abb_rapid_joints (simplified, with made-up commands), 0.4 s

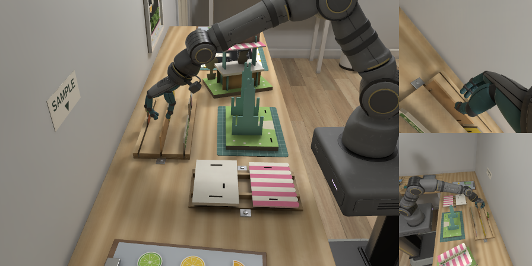R joints 22 30 24 88 -31 30 20, 611 -41 912, 0 -9 -100, 100 -7 0, 19, tips 13 24 104, 18 55 105, 4 55 105. Torso joints 468. Base. Camera 516 774 1385, 0 -84 -55, -100 1 -1
MoveAbsJ [22.3,29.7,24.2,87.8,-31.1,30.1,19.6], v10, fine, tool0;
g_MoveTo 19.0;
Set_thumb [12.5,23.7,104.0];
Set_index [17.8,55.3,105.3];
Set_middle [3.7,55.4,105.0];
Set_torso [467.6];
Set_base [0.0,0.0,0.0];

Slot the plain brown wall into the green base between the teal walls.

MoveAbsJ [21.7,30.1,23.4,88.2,-31.8,29.4,20.5], v10, fine, tool0;
g_MoveTo 19.2;
Set_thumb [12.6,23.5,104.1];
Set_index [17.8,55.4,105.3];
Set_middle [3.7,55.5,105.0];
Set_base [0.0,-0.1,0.0];
